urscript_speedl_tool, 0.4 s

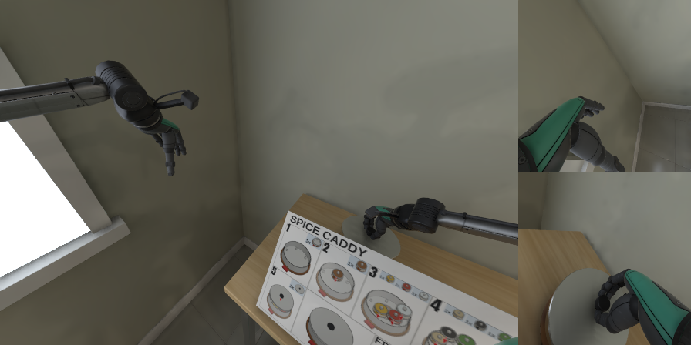R 387 484 398, 1 100 3, 15 -3 99, 23, tips 15 28 124, 24 66 125, 6 66 125, -10 42 56, -22 42 51. L -229 225 427, 0 100 0, 15 0 -99, 96, tips 15 12 123, 21 -106 124, 4 -106 125, -13 -107 122, -28 -104 102. Base. Camera 1462, 0 53 85, 100 0 0

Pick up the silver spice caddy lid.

speedl(in_tool([0.000, 0.000, 0.033, 0.00, 0.00, 0.00]), a=5) # right
rq_move(233) # right
set_thumb([0.000, 0.000, 0.000]) # right
set_index([0.000, 0.000, 0.000]) # right
set_middle([0.000, 0.000, 0.000]) # right
set_ring([0.000, 0.000, 0.000]) # right
set_little([0.000, 0.000, 0.000]) # right
speedl(in_tool([0.000, 0.000, 0.000, 0.00, 0.00, 0.00]), a=5) # left
rq_move(0) # left
set_thumb([0.000, 0.000, 0.000]) # left
set_index([0.000, 0.000, 0.000]) # left
set_middle([0.000, 0.000, 0.000]) # left
set_ring([0.000, 0.000, 0.000]) # left
set_little([0.000, 0.000, 0.000]) # left
set_base([0.000, 0.000, 0.000])
